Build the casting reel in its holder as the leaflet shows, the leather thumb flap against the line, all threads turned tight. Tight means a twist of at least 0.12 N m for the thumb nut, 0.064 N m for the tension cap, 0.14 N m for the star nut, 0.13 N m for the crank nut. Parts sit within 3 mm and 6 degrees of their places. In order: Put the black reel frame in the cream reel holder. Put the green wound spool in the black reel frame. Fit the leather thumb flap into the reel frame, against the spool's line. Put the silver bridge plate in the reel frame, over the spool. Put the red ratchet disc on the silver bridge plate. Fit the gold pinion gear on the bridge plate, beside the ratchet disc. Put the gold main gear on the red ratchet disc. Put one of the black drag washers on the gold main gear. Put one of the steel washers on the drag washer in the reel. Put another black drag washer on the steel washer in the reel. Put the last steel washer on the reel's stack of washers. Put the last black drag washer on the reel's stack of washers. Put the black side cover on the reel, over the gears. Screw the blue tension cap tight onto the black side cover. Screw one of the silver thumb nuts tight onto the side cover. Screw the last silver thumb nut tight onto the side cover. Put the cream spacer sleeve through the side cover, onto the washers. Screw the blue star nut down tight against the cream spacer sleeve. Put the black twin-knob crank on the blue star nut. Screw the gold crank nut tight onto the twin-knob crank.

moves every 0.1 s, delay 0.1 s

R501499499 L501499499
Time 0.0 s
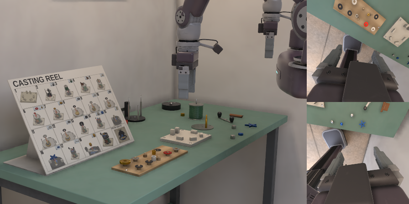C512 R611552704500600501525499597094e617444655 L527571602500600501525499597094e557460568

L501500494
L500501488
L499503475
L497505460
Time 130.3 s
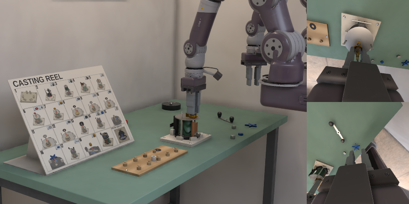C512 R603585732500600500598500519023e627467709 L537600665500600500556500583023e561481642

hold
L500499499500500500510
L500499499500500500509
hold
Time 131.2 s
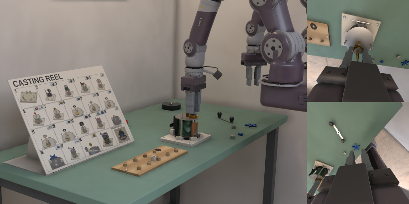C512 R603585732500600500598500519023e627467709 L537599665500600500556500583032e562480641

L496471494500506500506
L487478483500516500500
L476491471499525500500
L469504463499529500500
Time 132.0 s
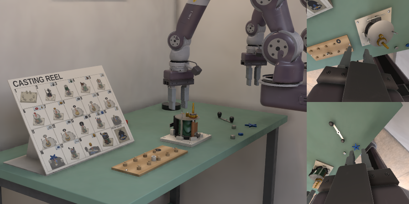C512 R603585732500600500598500519023e627467709 L521593646501600501590499543038e555477629

L474533467500527501500
L478531472500524501500
L483529478499519501500
L489526485499512501500
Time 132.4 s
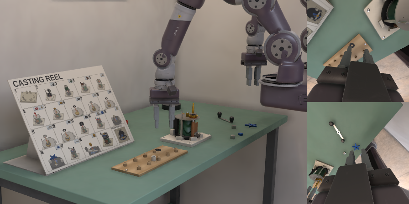C512 R603585732500600500598500519023e627467709 L510607633501600501600499504038e542488623

L494520492500506501500
L498514497
L500508499
hold
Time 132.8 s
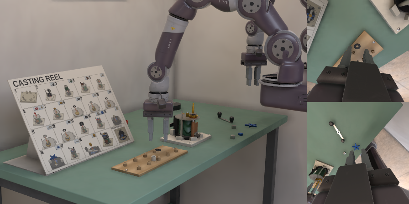C512 R603585732500600500598500519023e627467709 L506616628501600501600499493038e536496621

hold
hold
hold
hold
L501499500
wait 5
L500504500
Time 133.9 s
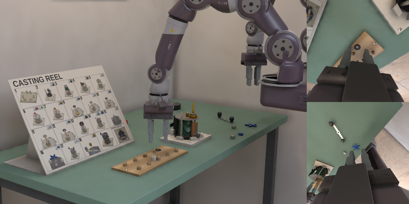C512 R603585732500600500598500519023e627467709 L506617628500600500600500493038e536496621

L500509499500501500500
L500513499
L500514500
L500512500
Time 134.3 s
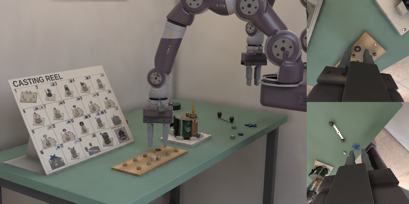C512 R603585732500600500598500519023e627467709 L506621628500600500600500492038e535499621

L501508500
hold
hold
hold
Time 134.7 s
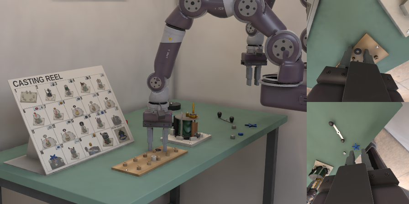C512 R603585732500600500598500519023e627467709 L506624628500600500600500492038e533502622

L501501500500500500482
hold
hold
hold
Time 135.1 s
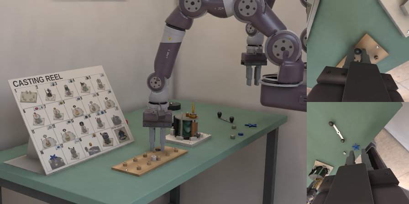C512 R603585732500600500598500519023e627467709 L505624628500600500600500492023e533502622

L502501499500500500497
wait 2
L501494499
L502487500500499500500
L503476503500492500500
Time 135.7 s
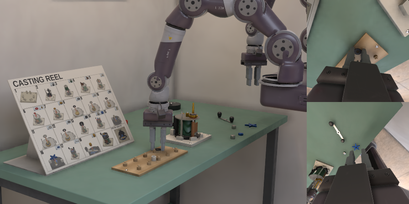C512 R603585732500600500598500519023e627467709 L506622628500600500600500492023e534502622

L508467507500485500500
L516461517500477500500
L525459527500471500500
L532461535500470499500
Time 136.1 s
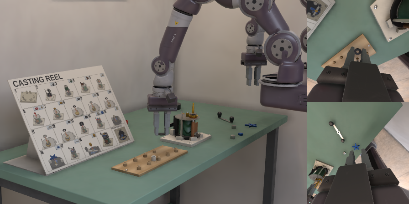C512 R603585732500600500598500519023e627467709 L510609633499600500598501517023e540491623

L535464540500470499500
L536467541500471499500
L536469541500471499500
L533472537500474499500
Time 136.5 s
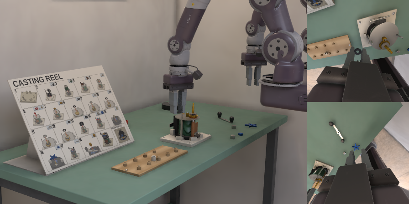C512 R603585732500600500598500519023e627467709 L524594650499600500582501557023e555479630

L530477533501477499500
L525486527501481499500
L519494521501484499500
L511502512501491500500
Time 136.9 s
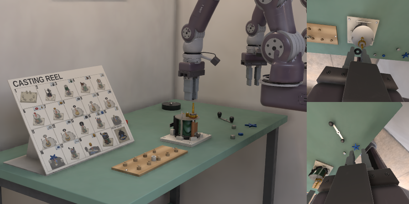C512 R604585732500600500598500519023e627467709 L536586663500600500561500579023e566473635

L505507505
hold
L501501499500500499500
hold
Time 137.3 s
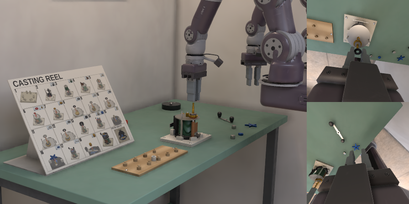C512 R603585732500600500598500519023e627467709 L537588665500600500556500583023e567474637

hold
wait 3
L500503499
L500507499
L500511499
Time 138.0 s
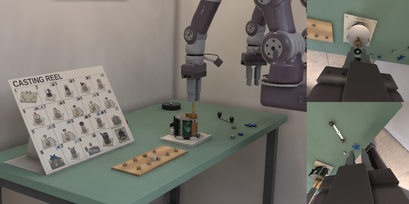C512 R603585732500600500598500519023e627467709 L537589665500600500556500583023e566474637

L500514499
L501518499
L501518499
L501515499
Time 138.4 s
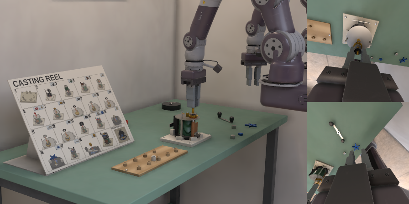C512 R603585732500600500598500519023e627467709 L537595665501600500556500583023e563478640

L501509499
L501504499
hold
hold
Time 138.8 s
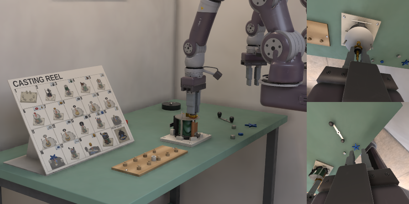C512 R603585732500600500598500519023e627467709 L537600665500600500556500583023e561481642

L500499500500500500509
hold
hold
L501495499
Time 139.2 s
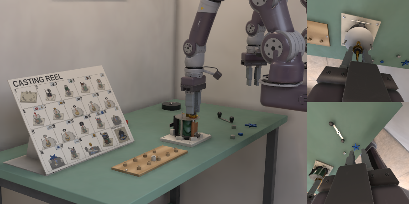C512 R603585732500600500598500519023e627467709 L537600665501600500556500583032e561481642

L501489499
L501480499
L501475498
L501474499
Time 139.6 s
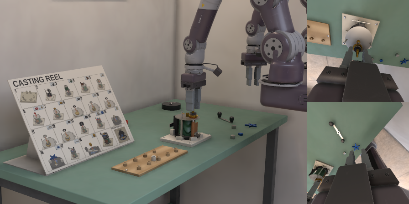C512 R603585732500600500598500519023e627467709 L537595665500600500556500583032e563478640

L500477499
L501484499500500500500
L500490499
L500495499
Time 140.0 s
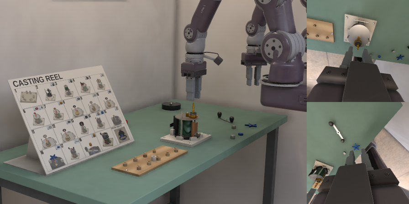C512 R603585732500600500598500519023e627467709 L537586665500600500556500583032e567473636

hold
hold
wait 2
B503500500
B512502500
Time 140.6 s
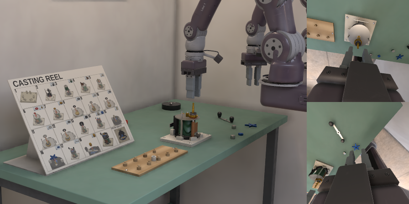C512 R603585732500600500598500519023e627467709 L537585665500600500556500583032e568472636

B526504500
B539506499
B550508499
B557509499
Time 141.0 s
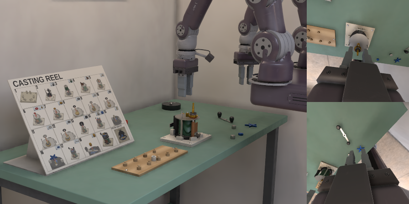C512 R594585737499600500598501519023e618467713 L527585670500600500556500583032e559472640

L499500500 B560510500
B558509500
B554509499
B547507499
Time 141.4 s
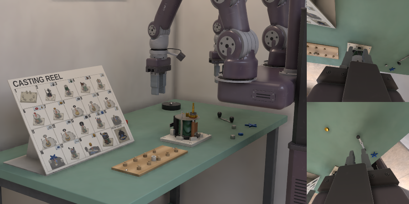C512 R570585748500600500598500519023e596467723 L503585681500600500557500582032e537472650

B536506499
B523504500
hold
hold
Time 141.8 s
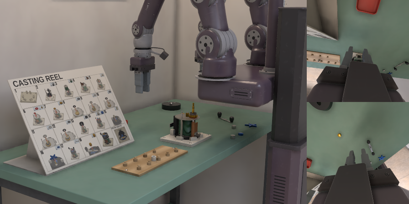C512 R557585754500600500598500519023e582466730 L491586687501600500557500582032e523472657

hold
hold
hold
hold
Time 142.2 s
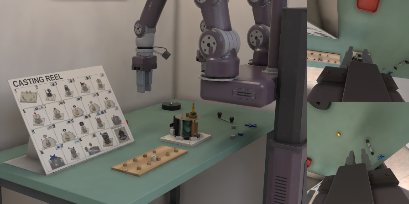C512 R559585753500600500598500519023e582466730 L492585686500600500557500582032e522472657

hold
hold
hold
hold
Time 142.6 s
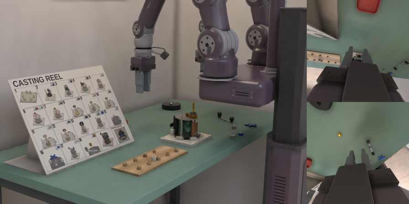C512 R558585754500600500598500519023e582467730 L492585686500600500557500582032e522472657

R500500500500500500507
R497502503500501500500
R493504508
R486508516500503500500
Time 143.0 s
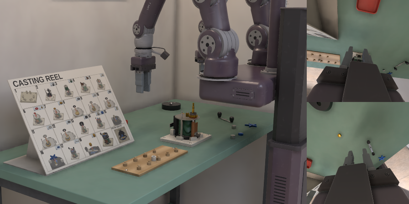C512 R557586754500600500598500518030e581467731 L492585686500600500557500582032e522472657

R479512523500505500500
R472516531500506500500
R467519536501507500500
R466521539501507501500
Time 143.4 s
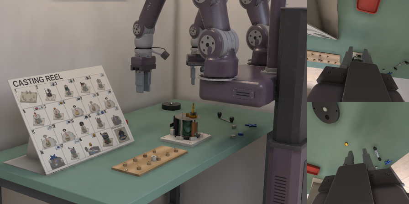C512 R548592765501600499599500511030e574474739 L492585686500600500557500582032e522472657

R465521540501507501500
R465521539501507501500
R466520538501507501500
R469520534501507501500
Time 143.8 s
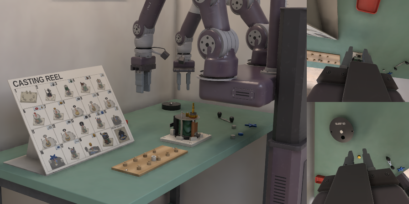C512 R533601782501600499600499501030e564487750 L492585686500600500557500582032e522472657

R474519529501506501500
R481519521501504501500
R487518514501502501500
R493514507
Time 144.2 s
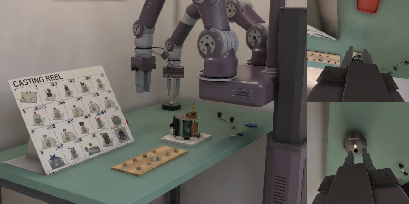C512 R523609793500600499600500494030e558502757 L492585687500600500557500582032e522472657

R498509502501501500500
hold
hold
hold
